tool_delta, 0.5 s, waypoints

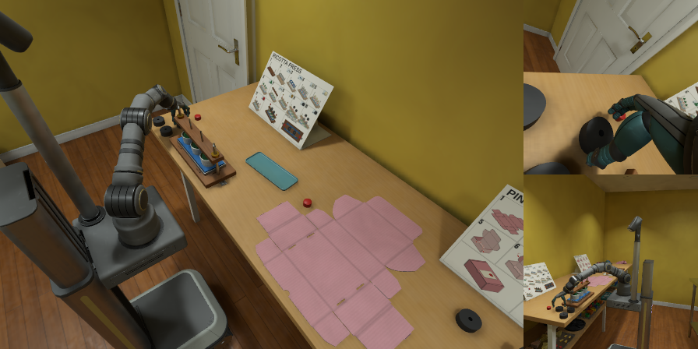R -392 860 1245, 0 100 0, 53 0 85, 68, tips 13 -1 104, 20 80 105, 5 80 105. Base. Camera 1780, 0 71 71, 100 0 0

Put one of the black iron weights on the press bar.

R500500523500500500499t500500500i500500500m500500500 B500500500
